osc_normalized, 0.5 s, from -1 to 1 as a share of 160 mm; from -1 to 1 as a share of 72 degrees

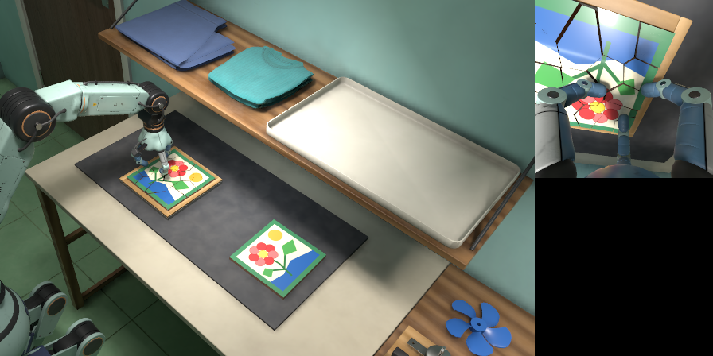R 551 -44 44, 0 0 -100, 27 96 0, 54, tips 0 -35 136, 30 17 137, -31 18 136. Base. Camera -199 -1047 1178, 58 44 -69, 66 -75 7

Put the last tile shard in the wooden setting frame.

[-0.127, 0.011, -0.002, 0.000, 0.000, 0.000, 0.23, 0.000, 0.000, 0.000, 0.000, 0.000, 0.000, 0.000, 0.000, 0.000, 0.000, 0.000, 0.000]
